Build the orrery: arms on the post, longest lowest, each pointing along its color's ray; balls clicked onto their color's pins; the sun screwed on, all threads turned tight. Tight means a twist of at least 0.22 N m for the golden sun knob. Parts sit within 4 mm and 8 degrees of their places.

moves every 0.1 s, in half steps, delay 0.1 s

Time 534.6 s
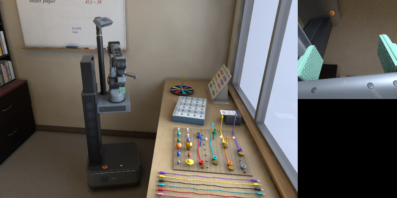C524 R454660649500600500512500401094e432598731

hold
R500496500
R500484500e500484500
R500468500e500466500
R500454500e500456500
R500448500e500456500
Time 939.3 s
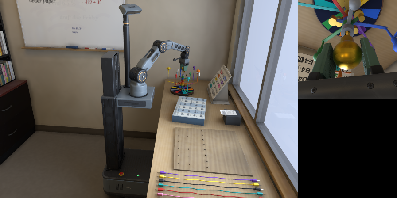C524 R588667803500600500457500590043e526599748

hold
hold
hold
R496502498500492500500
R492506499500484500500
R493510501
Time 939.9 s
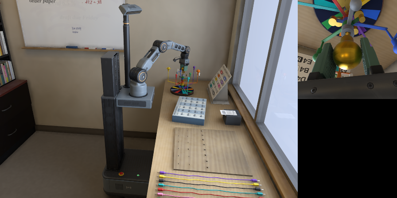C524 R587668803500600500454500589043e526599747

R497512500
R500510500
R500508500
hold
hold
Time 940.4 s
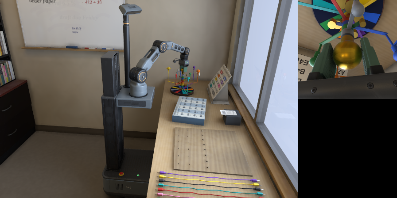C524 R587670803500600500451500587043e526599748

hold
R500500500500546500500
R500500500502592499500
R498500501502612499500
R498500501500612500500
R498500501501612502500
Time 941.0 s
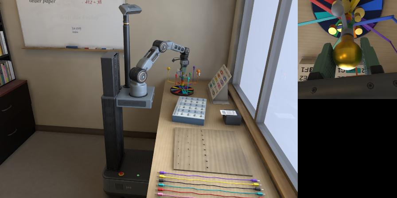C524 R587670803500600500502500600043e526599748

R498500501501612502500
R498500501502612499500
R498500501502614499500
R498500501502614499500
R498500501502612499500
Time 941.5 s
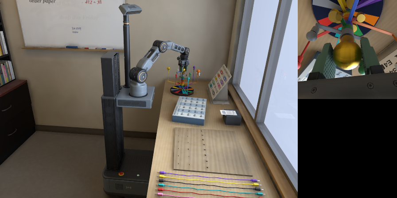C524 R587670803500600499587500549043e526599748

R498500501502614499500
R498500501502614499500
R498500501502614499500
R498500501500612500500
R498500501500614500500
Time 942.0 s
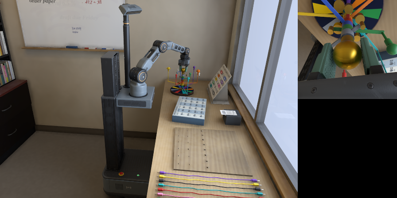C524 R587670803500600500586500450043e526599748

R498500501500612500500
R498500501500612500500
R498500501500614500500
R498500501500616500500
R498500501500614500500
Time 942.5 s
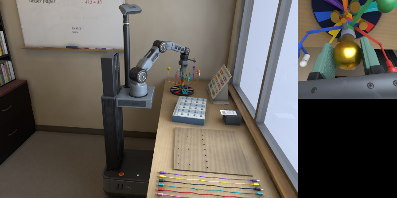C524 R587670803500600500499500400043e526599748

R498498501500612500500
R498498501500612500500
R498498501500614500500
R498498501500614500500
R498498501500614500500
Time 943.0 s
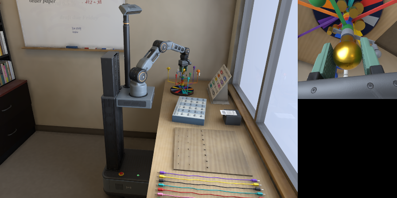C524 R587670803500600500413500450043e526599748

R498498501500610500500
R498498501500612500500
R498498501500606500500
R498498501500568500500
R498498501500524500500
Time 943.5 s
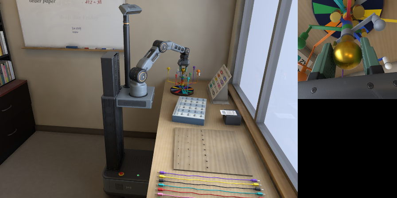C524 R587671803500600500413500548043e526599748

hold
hold
R498500501500500500511
R498502501500492500500
R498502501500452500500
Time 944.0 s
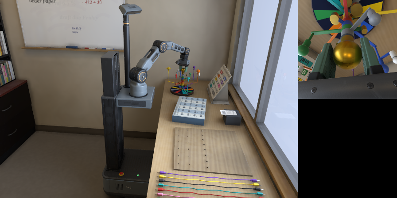C524 R587671803500600500418500558043e526599748

R498502501500410500500
R500500500500390500500
R502498499500386500500
R502500499500386500500
R500500500500388500500
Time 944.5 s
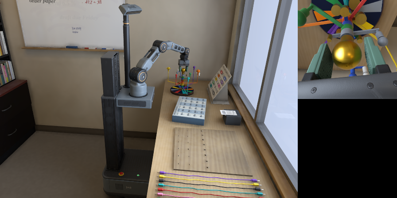C524 R587671803500600500403500477054e526599748

R500500500500386500500
R500500500500386500500
R500500500500388500500
R500500500500388500500
R500500500500388500500
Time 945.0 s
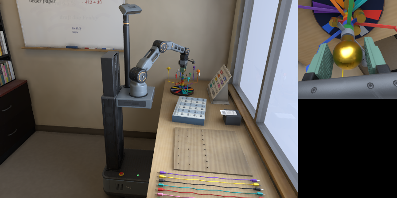C524 R587671803500600500472500404054e526599748

R499500498500390500500
R500500500500388500500
R500498500500386500500
R500498500499386498500
R500500500499388498500
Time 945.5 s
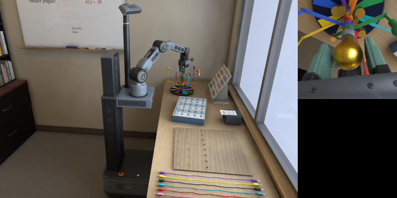C524 R587671803500600501568500427054e526599748

R500500500498388501500
R500500500498388501500
R502500499500388500500
R499500498500386500500
R499500498500386500500
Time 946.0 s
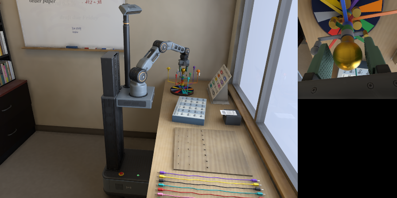C524 R587671803500600500598500522054e526599748

R500500500500388500500
R500500500500386500500
R500500500500388500500
R500500500500386500500
R500500500500388500500
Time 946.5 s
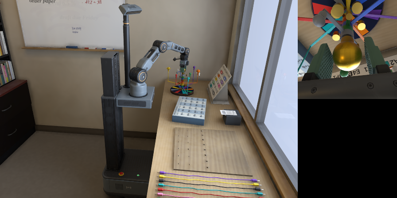C524 R587671803500600500530500595054e526599748

R500500500500388500500
R500500500500396500500
R500500500500432500500
hold
R499500498500496500500
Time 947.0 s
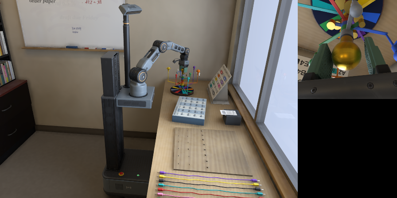C524 R587671803500600500451500587054e526599748

R499500498500500500484
R502498499
hold
R500500500
hold
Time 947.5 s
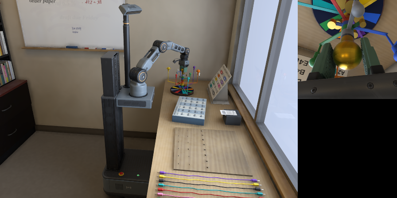C524 R587671803500600500451500587043e526599748

hold
R498500501500508500492
R498500501500546500500
R498500501500588500500
R500500500500610500500
R500500500500614500500
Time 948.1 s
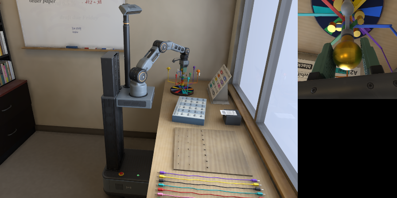C524 R587671803500600500481500598043e526599748

R500500500500616500500
R498500501500614500500
R498500501500614500500
R498500501500612500500
R498500501500612500500
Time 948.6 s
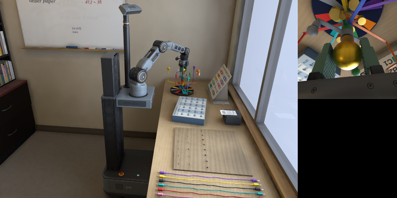C524 R587671803500600500576500565043e526599748

R498500501500614500500
R498500501500614500500
R498500501500614500500
R498500501500614500500
R498500501500614500500
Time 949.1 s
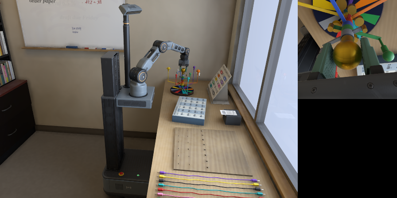C524 R587671803500600500595500468043e526599748

R498500501500612500500
R498500501500612500500
R498500501500612500500
R498500501500614500500
R498500501500614500500
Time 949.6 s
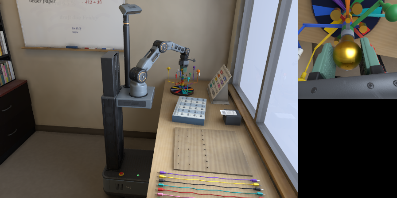C524 R587671803500600500519500402043e526599748

R498500501500614500500
R498500501500614500500
R498498501500614500500
R498498501500612500500
R498498501500614500500
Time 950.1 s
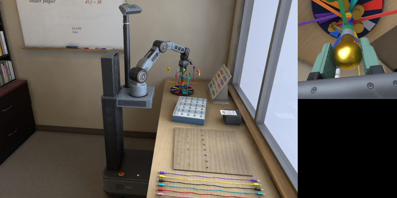C524 R587671803500600500425500434043e526599748

R498498501500612500500
R498498501500612500500
R498498501500612500500
R498498501500606500500
R498498501500566500500
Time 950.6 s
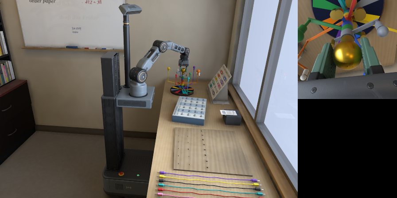C524 R587671803500600500405500532043e526599748

R498498501500524500500
R498498501500504500500
hold
R498498501500500500511
R498500501
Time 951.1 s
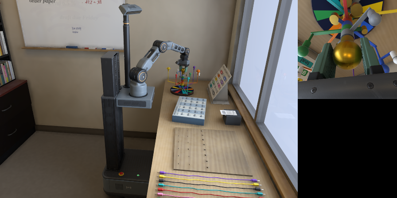C524 R587671803500600500419500559043e526599748

R498500501500490500500
R500500500500452500500
R502500499500412500500
R502500499500392500500
R500500500500386500500
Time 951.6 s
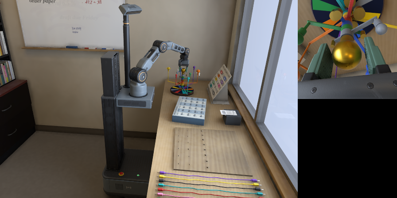C524 R587671803500600500402500518054e526599748

R500500500500388500500
R500500500500388500500
R500500500500388500500
R500500500500388500500
R499500498500388500500
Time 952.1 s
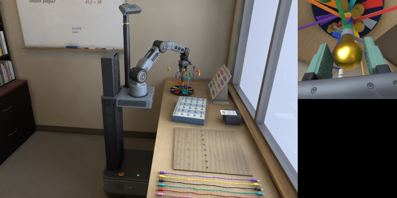C524 R587671803500600500434500425054e526599748

R499498498500386500500
R500498500500386500500
R500500500500386500500
R500500500500386500500
R500500500500386500500
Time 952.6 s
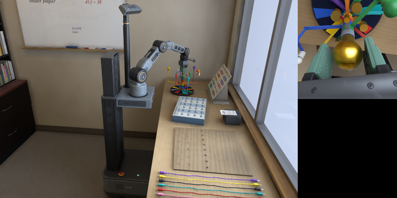C524 R586671803500600500533500405054e526599748

R500500500499388498500
R500500500499388498500
R500498500500388500500
R502498499498386501500
R502500499500388500500
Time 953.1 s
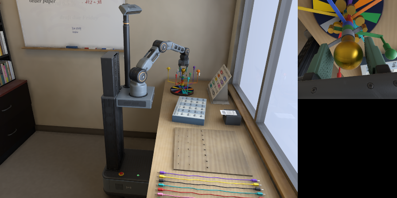C524 R587671803500600500598500481054e526599748

R500502500500388500500
R499500498500388500500
R500500500500386500500
R500500500500388500500
R500500500500388500500
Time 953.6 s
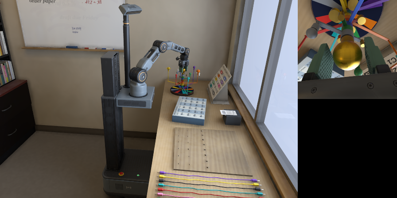C524 R587671803500600500567500575054e526599748

R500500500500386500500
R500500500500386500500
R500500500500388500500
R499500498500396500500
R499500498500436500500
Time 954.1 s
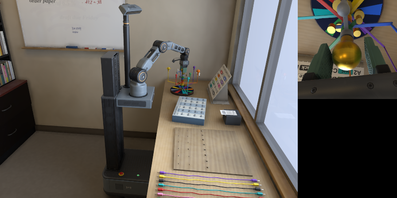C524 R587671803500600500469500595054e526599748

R500500500500476500500
hold
R500500500500500500483
hold
hold
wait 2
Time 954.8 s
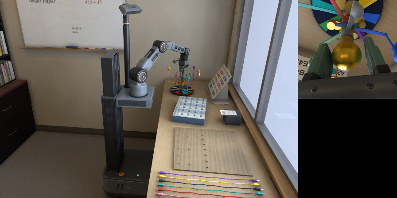C524 R587671803500600500451500587053e526599748

hold
R498500501500508500500
R500500500500546500500
R500500500500588500492
R500500500500608500500
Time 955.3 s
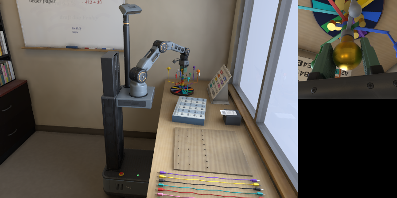C524 R587671803500600500464500593043e526599748

R500498500500612500500
R500498500500612500500
R500498500500614500500
R500498500500612500500
R500498500500612500500
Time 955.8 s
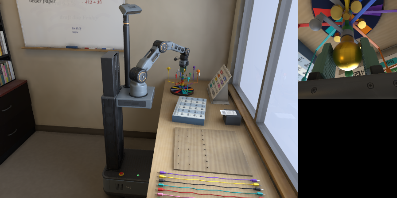C524 R587671803500600500561500579043e526599748

R500498500500612500500
R500498500500612500500
R498498501500614500500
R498498501500614500500
R498498501500614500500
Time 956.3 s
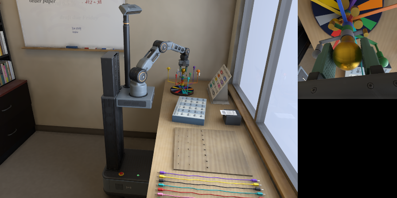C524 R587671803500600500599500488043e526599748

R497498500500614500500
R497498500500612500500
R497498500500612500500
R497498500500614500500
R497498500500614500500
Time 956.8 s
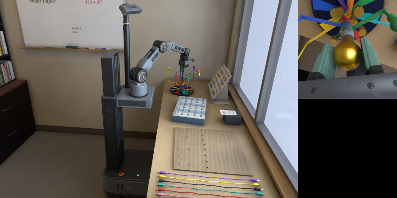C524 R587671803500600500540500408043e526599748

R497498500500612500500
R498498501500614500500
R498498501500612500500
R498498501500612500500
R498498501500614500500
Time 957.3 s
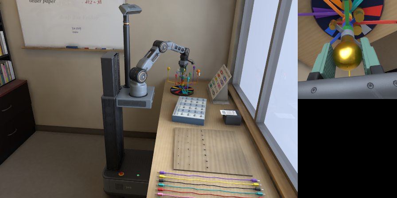C524 R587671803500600500440500420043e526599748

R498498501500612500500
R498498501500614500500
R498498501500614500500
R498498501500614500500
R498496501500604500500
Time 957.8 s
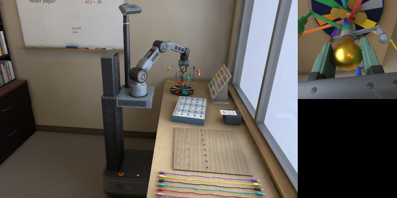C524 R587671803500600500401500512043e526599748

R498496501500566500500
R498496501500524500500
hold
hold
R498498501500500500511
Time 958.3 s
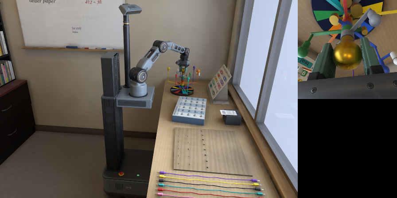C524 R587671803500600500419500558043e526599748

R498498501500492500500
R498500501500452500500
R498500501500410500500
R500500500500392500500
R502500499500388500500
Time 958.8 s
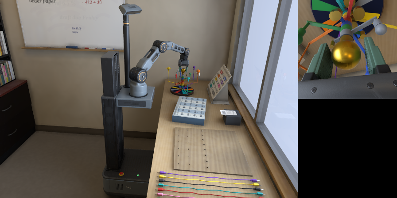C524 R586671803500600500402500519054e526599748

R502500499500386500500
R502500499500388500500
R500500500500388500500
R499500498500388500500
R499500498500386500500
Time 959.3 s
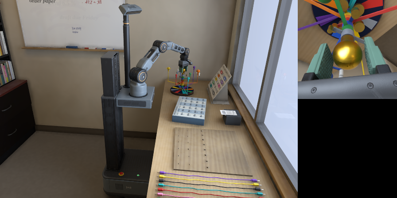C524 R587671803500600500434500424054e526599748

R500500500500388500500
R500498500500386500500
R500498500498388501500
R500500500498386501500
R500502500500388500500
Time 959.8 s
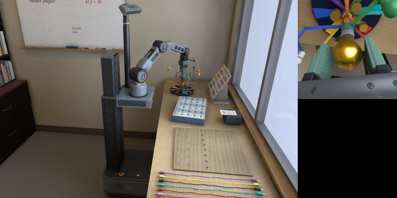C524 R587671803500600500532500405054e526599748

R500500500500388500500
R500498500500388500500
R500500500500386500500
R500502500500386500500
R500500500500388500500
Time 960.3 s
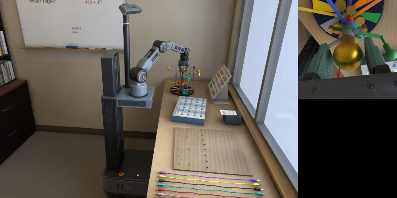C524 R587671803500600500598500480054e526599748

R500500500500388500500
R499500498500386500500
R499500498500386500500
R500498500500388500500
R500498500500388500500
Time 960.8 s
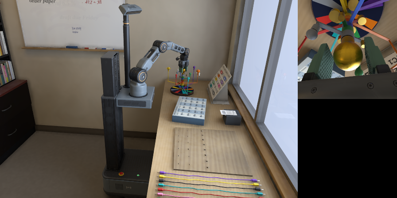C524 R586671803500600500566500575054e526599748

R500500500500388500500
R500500500500388500500
R502500499500386500500
R502500499500394500500
R500500500500432500500
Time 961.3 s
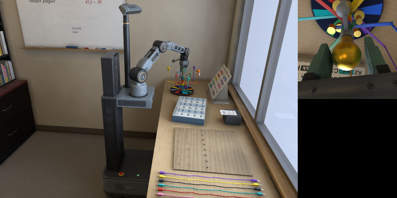C524 R587671803500600500470500595054e526599748

R500500500500474500500
hold
R500500500500500500483
hold
hold
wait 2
